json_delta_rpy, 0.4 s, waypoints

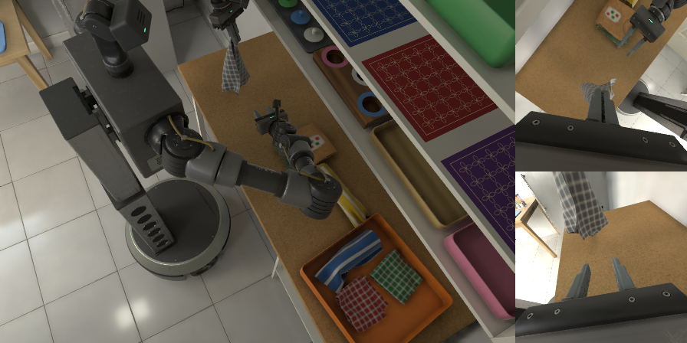R 451 -101 985, 19 84 -50, 98 -20 3, 40. L 465 89 1185, 14 -34 -93, -95 -30 -3, 2. Base. Camera -63 -752 2175, 27 35 -90, 82 -57 2

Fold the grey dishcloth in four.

{"right": {"position": {"x": -0.1, "y": 0.2, "z": 0.2}}, "left": {"position": {"x": -0.1, "y": -0.2, "z": 0.1}, "grip": 0.05}}
